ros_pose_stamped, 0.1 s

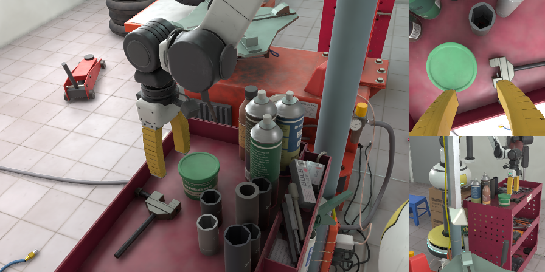R 531 243 761, 0 -1 -100, -42 91 0, 63. Camera -25 482 1295, 68 -39 -62, -54 -84 -6
pose: {position: {x: 0.5311, y: 0.2429, z: 0.7612}, orientation: {x: 0.213, y: -0.977, z: 0.002, w: 0.002}}
gripper: {position: 0.0631}

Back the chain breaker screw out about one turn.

pose: {position: {x: 0.5524, y: 0.2892, z: 0.7592}, orientation: {x: 0.212, y: -0.977, z: 0.001, w: 0.000}}
gripper: {position: 0.0305}
